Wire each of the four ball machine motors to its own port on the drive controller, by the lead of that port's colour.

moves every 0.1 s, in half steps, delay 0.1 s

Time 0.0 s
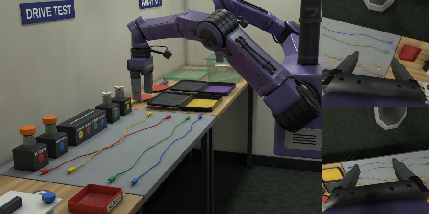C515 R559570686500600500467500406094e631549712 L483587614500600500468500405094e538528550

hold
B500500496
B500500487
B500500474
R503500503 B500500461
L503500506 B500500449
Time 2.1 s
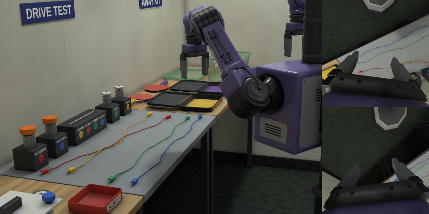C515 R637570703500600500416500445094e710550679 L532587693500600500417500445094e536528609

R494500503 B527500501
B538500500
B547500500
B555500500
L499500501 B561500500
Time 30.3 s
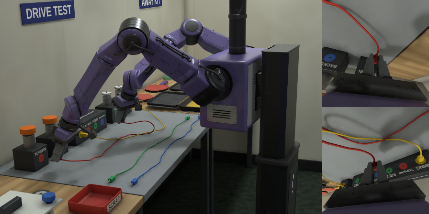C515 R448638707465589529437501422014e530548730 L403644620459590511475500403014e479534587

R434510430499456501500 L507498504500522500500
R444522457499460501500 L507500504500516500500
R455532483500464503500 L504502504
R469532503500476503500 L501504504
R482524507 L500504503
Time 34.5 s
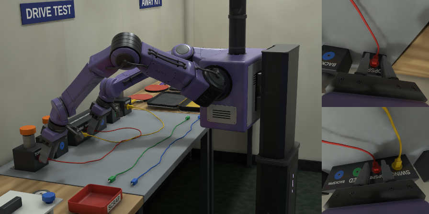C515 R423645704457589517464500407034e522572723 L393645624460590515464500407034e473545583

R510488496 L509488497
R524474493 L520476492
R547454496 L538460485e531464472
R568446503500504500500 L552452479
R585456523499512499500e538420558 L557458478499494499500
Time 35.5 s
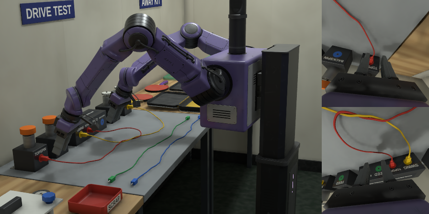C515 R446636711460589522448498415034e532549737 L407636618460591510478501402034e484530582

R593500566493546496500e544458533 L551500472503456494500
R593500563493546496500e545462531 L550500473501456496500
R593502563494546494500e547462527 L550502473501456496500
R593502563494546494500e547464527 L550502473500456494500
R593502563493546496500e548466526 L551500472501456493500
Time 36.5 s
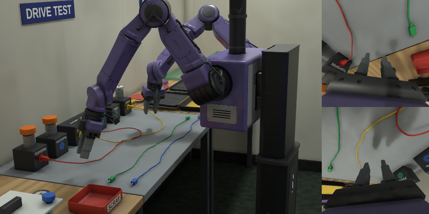C515 R486636739484593532405495468034e554532750 L430636606468594488545504411034e496517604

R593500560494546494500e559482526 L552502473501456493500
R593502560494546497500e562486526 L552504473503456494500
R593502560494546497500e565488526 L552508476503456494500
R593504560494546497500e566492524 L551510478501456496500
R592510558494546494500e561496524 L551516478500458494500
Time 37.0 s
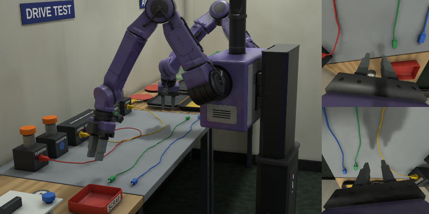C515 R509636754498595530400496506034e571528758 L443637599479596480575503433034e501514609

R587520557493546496500 L548520478501458493500
R578528550493542496500 L545522478503460494500
R562528540496536496500 L543520480501466496500
R542522526497524497500 L533516485500478497500
R524512516e511506509 L520510492
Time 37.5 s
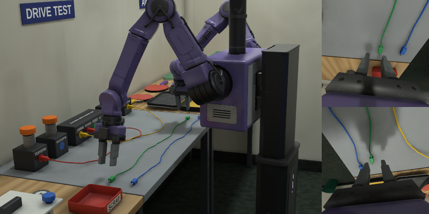C515 R526641765509597524407500537034e580529761 L453641595489596476591500458034e500515612

R511506509e508506506 L510506496
R507502504e503504503 L506502497
Re500502500
R500500500
hold
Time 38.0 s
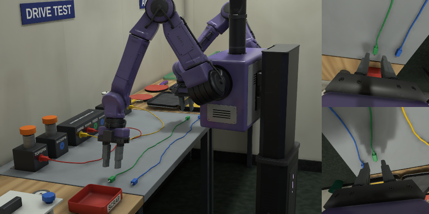C515 R528642766510597523408500539034e581529762 L455642594490597476592500461034e500515613

hold
hold
hold
L499500499
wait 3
R500512500 L500512500
R500526500501502499500 L499526501
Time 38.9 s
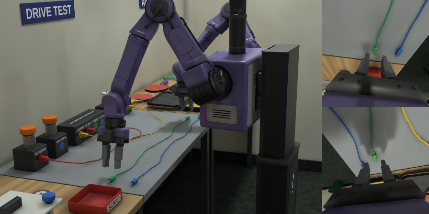C515 R528642766510597523408500539034e581529762 L455642594490597476592500461034e500515612

R500542500e469518508 L499542501
R500550500 L497550503500498500500
R500548500 L499548501
R501538499 L500538500
R501522499 L500522500
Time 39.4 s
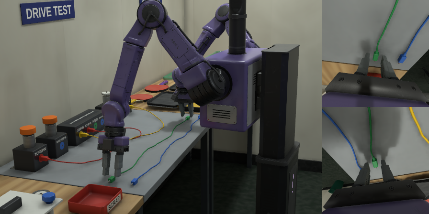C515 R528652766511596524408501540034e574534764 L454652594490596476592500461034e491522617

hold
hold
R500500500500500500466 L500500500501500501466
hold
hold
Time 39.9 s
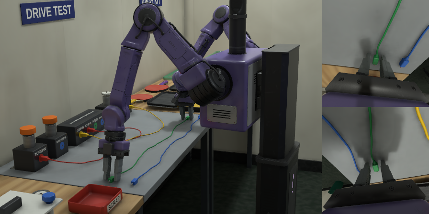C515 R529654766511596524408501540014e573534764 L454654594490597476592500461014e490523617

hold
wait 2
R496486501501492501500 L500484503500508500500
R492470500501484501500 L499466510500516500500
R484452501500474500500e538486502 L496436527500526500500e555456473
R477440500500466500500e545488503 L493420549500532500500e571450469
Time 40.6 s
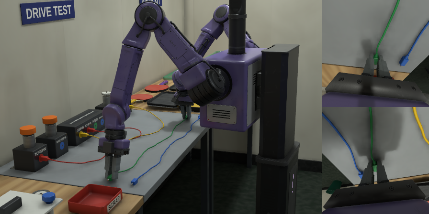C515 R527651766509596525406500535014e576532763 L454650595488597477590500456014e495519615

R465440498500460500500 L490430581499538499500
R451448495500456500500 L487454606499540499500
R436464495500456500500 L482480622500542500500
R426478497500458500500 L481494629501540499500
R422490495500458500500e470522510 L482500630501540499500
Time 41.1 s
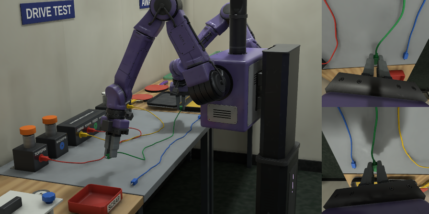C515 R517640766501596527400500504014e578532764 L451639615482596480573500432014e504514618

R424496494500458500500 L485500633501540499500
R424498494499456501500 L487500631503540500500e486516531
R422498495499456501500 L485500633503542500500e483518528
R421500494499458501500 L485500630503542500500e479522530
R422500492500458500500 L484500631501542501500e479526532
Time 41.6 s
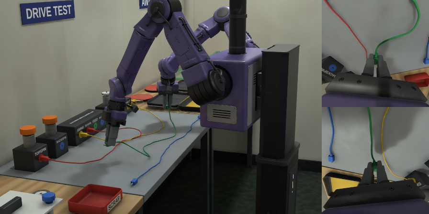C515 R502639765494597525403500474014e572536765 L448638641478597486551500414014e503517624

R422500492500458500500 L484500631501540501500
R424498494501456501500 L487500631500540500500
R424498494500456503500 L487500631501540499500
R424498491500456503500 L487500631501540499500
R424500491500458500500e463538503 L485500630503540500500
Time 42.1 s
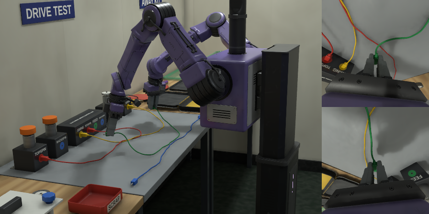C515 R483639763485597521419500441014e562544765 L445638674475597494519499402014e496526634

R422500492500458500500 L485500630501540501500
R424500494500458500500 L485500630501542501500
R425500493500456503500 L487500629501542501500
R426506494500456503500 L485502616501542501500e467566532
R429514497500458500500 L482510596501540501500e467566527
